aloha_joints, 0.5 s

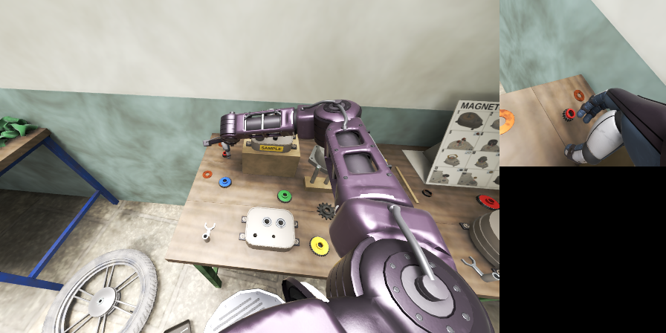R joints 87 43 -104 90 51 -60 76, 600 -200 80, -1 0 -100, 97 -23 -1, 40, tips 13 13 104, 20 66 105, 6 66 105, -8 34 56, -17 33 50. Torso joints 661. Base. Head -29 49. Camera 120 -40 559, 58 -31 -75, -48 -88 0
[1.522, 0.759, -1.817, 1.577, 0.888, -1.050, 1.323, 0.50, 0.013, 0.013, 0.104, 0.020, 0.066, 0.105, 0.006, 0.066, 0.105, -0.008, 0.034, 0.056, -0.017, 0.033, 0.050, 0.661, 0.000, 0.000, 0.000, -0.497, 0.849]

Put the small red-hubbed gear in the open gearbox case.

[1.440, 0.616, -1.793, 1.206, 0.960, -0.896, 1.150, 0.49, 0.013, 0.013, 0.104, 0.020, 0.066, 0.105, 0.006, 0.066, 0.105, -0.008, 0.034, 0.056, -0.017, 0.033, 0.050, 0.661, 0.000, 0.000, 0.000, -0.497, 0.849]
